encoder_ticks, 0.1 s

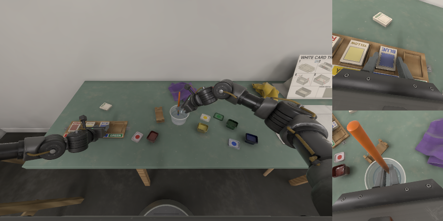R joints 67 28 -74 83 -50 -10 70, 645 -74 92, 33 58 -75, 87 -50 0, 10. L joints 63 63 -109 114 9 -51 -89, 549 374 30, 78 1 -63, 1 -100 -1, 51. Torso joints 767. Base. Head 0 48. Camera 130 2 641, 67 0 -74, 0 -100 0
2810,2371,1205,2995,1483,1931,2849,10,2762,2766,804,3344,2152,1472,1041,51,767,0,0,2048,2048,2595

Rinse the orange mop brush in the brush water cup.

2790,2388,1208,3083,1483,1877,2892,0,2758,2766,803,3345,2165,1473,1034,42,767,0,0,2047,2047,2595
